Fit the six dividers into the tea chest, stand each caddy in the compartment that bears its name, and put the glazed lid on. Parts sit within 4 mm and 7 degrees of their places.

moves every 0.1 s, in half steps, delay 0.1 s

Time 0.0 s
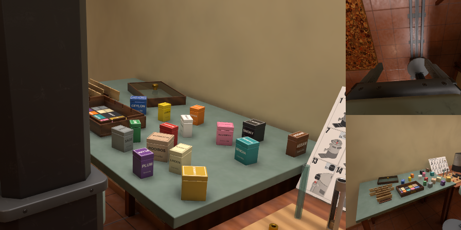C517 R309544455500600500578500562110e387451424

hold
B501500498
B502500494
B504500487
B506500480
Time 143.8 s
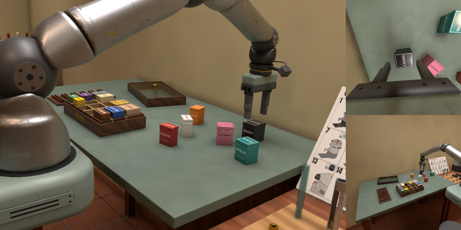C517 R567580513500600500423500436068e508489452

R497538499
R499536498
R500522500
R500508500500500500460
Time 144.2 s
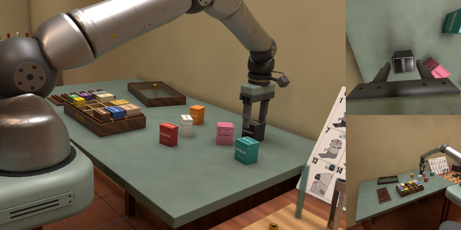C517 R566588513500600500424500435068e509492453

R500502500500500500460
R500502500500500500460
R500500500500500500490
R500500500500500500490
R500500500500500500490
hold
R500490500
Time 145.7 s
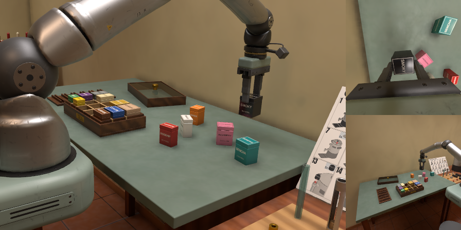C517 R559567515500600500437501422053e504480450

R387498542498414501500
R384500544500410500500e476474503
R384500544501410502500e480482505
R384498544499412503500e479486511
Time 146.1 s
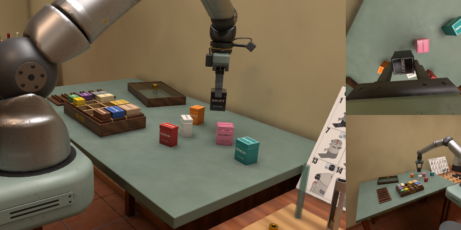C517 R535567525501600500497500400053e497472451

R382500545500412500500e479492515
R384500544500412500500e479496520
R384500544500412500500e481502523
R382500545500412500500
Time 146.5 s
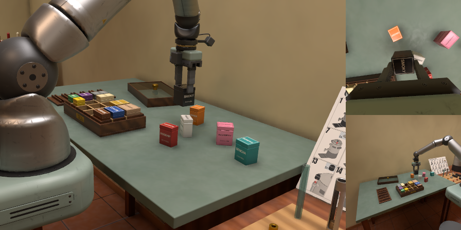C517 R509567534500600500562500421053e492470454

R383500542498412501500
R383500542499410503500
R384498544501410502500
R385498543500412500500
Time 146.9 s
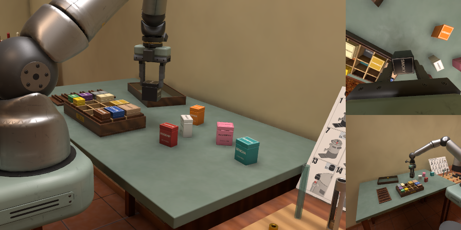C517 R482567544500600500598500480053e487472461

R387500542500414500500e475530546
R399502539501424502500e477532543
R418504532501438502500e477528538
R446508519502460499500e484520527
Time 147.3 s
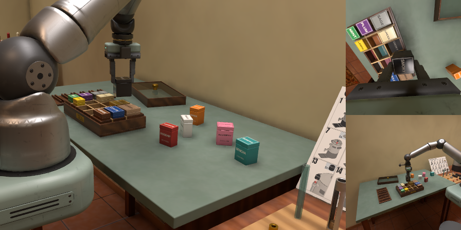C517 R460567552500600500593500537053e481478471

R473514510502480499500e492514514
R490510504500492500500
hold
hold
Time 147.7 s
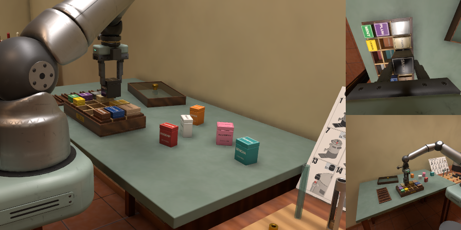C517 R450569556500600500579500561053e479482475

hold
hold
R502500499501500502500
R503504498
R503512498
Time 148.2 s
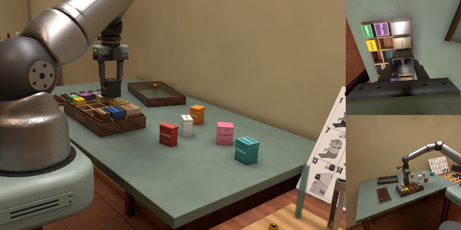C517 R450569556500600500579500561053e479482475

R501520497
R499528498
R500532500
R500536500
